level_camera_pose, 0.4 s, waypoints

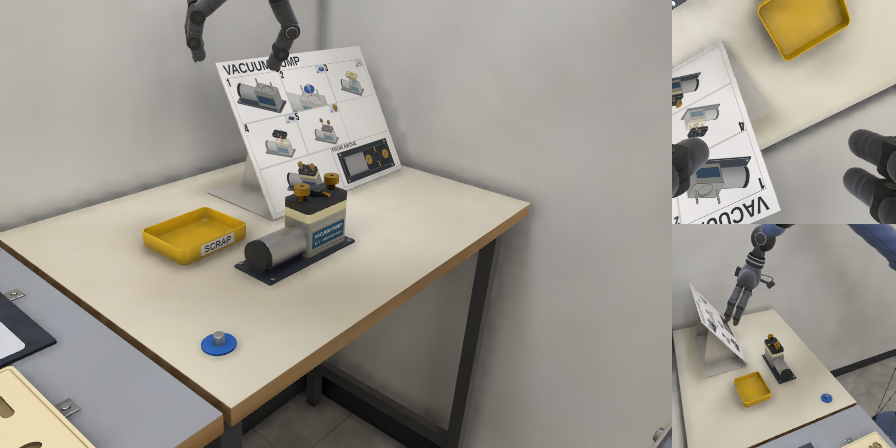R -152 139 929, -30 91 29, -92 -19 -34, 100, tips 0 -67 177, 15 56 178, -15 56 178. Base. Camera 444, 2 42 91, 100 -5 0
R462535482470591529408481466100t500500500i500500500m500500500 B500500500

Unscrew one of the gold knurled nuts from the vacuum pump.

R468540480454577544411462475069t500515500i500481500m500481500 B500501500
